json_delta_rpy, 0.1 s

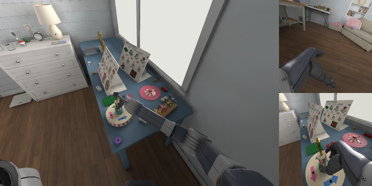R 575 171 894, 11 64 -76, 98 -19 -2, 31, tips 15 15 124, 15 78 126, 6 44 73, -10 41 63, -22 40 56. L 46 439 628, 37 67 -65, 87 -49 0, 96, tips 15 12 123, 21 -106 124, 4 -106 125, -13 -107 122, -28 -104 102. Base. Head 3 45. Camera 113 6 1471, 71 4 -71, 5 -100 0

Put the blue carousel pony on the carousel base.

{"right": {"position": {"x": -1.0, "y": -9.4, "z": 10.4}, "rotation": {"roll": -0.1, "pitch": 0.0, "yaw": -0.3}, "middle": {"middle_x": 0.0, "middle_y": -0.5, "middle_z": 1.0}, "ring": {"ring_x": 0.0, "ring_y": 0.1, "ring_z": 1.1}}}
